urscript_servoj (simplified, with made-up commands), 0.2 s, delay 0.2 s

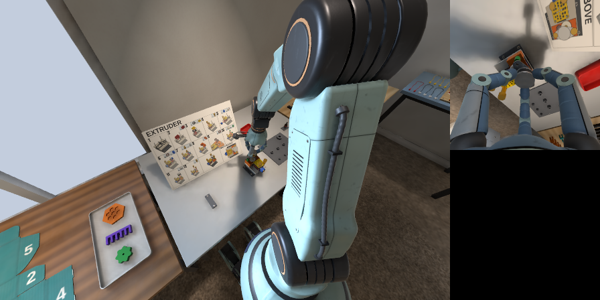R joints 32 12 122 8 37 22, 321 -207 897, 1 -1 -100, 50 -87 1, 30, tips 0 -23 146, 20 11 146, -20 12 146. Torso joints 221. Base. Head -36 51. Camera 37 165 1463, 51 -37 -78, -59 -81 0
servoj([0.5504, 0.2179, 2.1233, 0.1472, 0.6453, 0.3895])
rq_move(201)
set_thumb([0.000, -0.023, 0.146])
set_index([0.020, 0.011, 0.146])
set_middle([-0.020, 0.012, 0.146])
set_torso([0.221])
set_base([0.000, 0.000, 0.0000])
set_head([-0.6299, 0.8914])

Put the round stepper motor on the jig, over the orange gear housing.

servoj([0.5406, 0.2245, 2.1224, 0.1191, 0.6385, 0.3947])
rq_move(227)
set_thumb([0.000, -0.012, 0.141])
set_index([0.005, 0.003, 0.139])
set_middle([-0.005, 0.002, 0.138])
set_head([-0.6278, 0.8915])
